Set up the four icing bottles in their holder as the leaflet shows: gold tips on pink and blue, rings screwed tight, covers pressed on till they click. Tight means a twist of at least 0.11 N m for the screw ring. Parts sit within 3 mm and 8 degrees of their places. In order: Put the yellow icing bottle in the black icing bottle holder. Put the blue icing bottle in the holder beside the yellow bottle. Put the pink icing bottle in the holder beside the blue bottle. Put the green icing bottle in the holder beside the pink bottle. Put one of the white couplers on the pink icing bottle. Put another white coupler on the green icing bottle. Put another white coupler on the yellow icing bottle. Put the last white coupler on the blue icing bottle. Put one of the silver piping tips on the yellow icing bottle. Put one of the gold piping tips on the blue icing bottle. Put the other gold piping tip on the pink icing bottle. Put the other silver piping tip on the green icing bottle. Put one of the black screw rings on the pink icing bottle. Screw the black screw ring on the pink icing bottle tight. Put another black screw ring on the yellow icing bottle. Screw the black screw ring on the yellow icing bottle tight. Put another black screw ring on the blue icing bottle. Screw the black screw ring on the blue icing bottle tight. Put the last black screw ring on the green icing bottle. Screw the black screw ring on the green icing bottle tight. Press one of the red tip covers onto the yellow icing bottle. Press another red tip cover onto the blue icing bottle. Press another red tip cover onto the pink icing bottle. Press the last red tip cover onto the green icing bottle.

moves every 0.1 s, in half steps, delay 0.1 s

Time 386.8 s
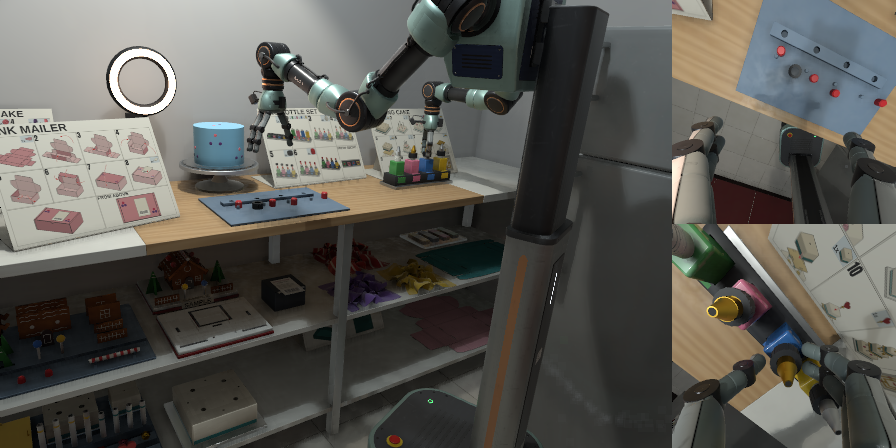C519 R598585739501600502507498600039t500471646i512527647m488528647e642524672 L462562601500600500559500581126t500575645i512426647m488426647e521530554

Rt500505500i500495500m500494500
Rt500505500i500495500m500494500
Rt500505500i500495500m500494499
R501498496500498500500t500503500i500495500m500498499
Rt500506498i500496499m500494498
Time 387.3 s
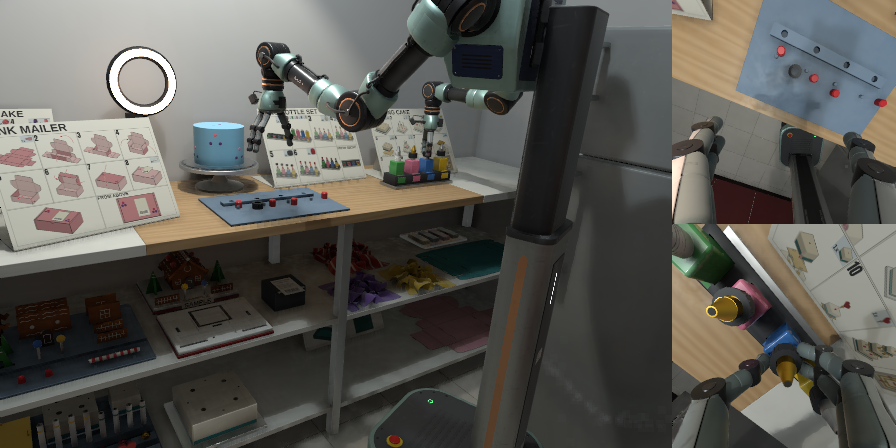C519 R598585739501600502508498600027t500477646i512522647m488521647e642524672 L462562601500600500559500581126t500575645i512426647m488426647e521530554

R499498496500504500500t500516493i500488495m500486495
R499498496500526500500t500526488i500481492m500479492
R499496496500550500500t500527487i500479491m500478491
R500496498500578500500m500478491
R500496498500602500500
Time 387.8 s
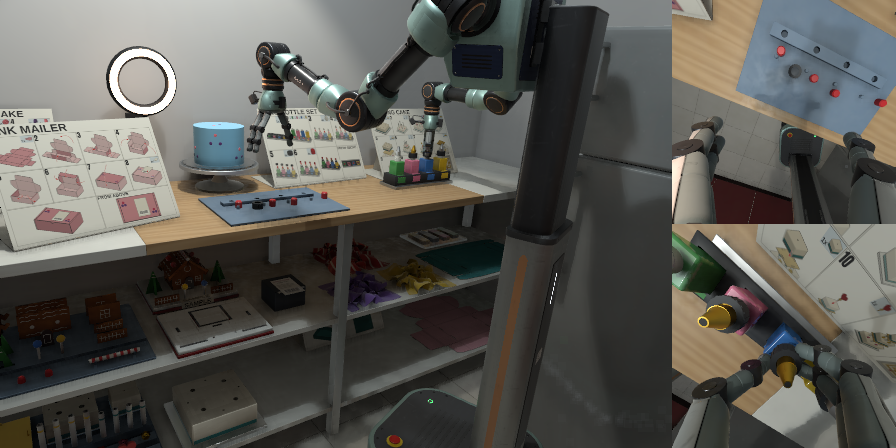C519 R597586739501600502525498597023t500480645i512520646m488520646e641524672 L462562601500600500559500581126t500575645i512426647m488426647e521530554

R500496498502612500500
R500496498502610500500
R502496498500614502500
R502496498500612502500
R502496498500594500500
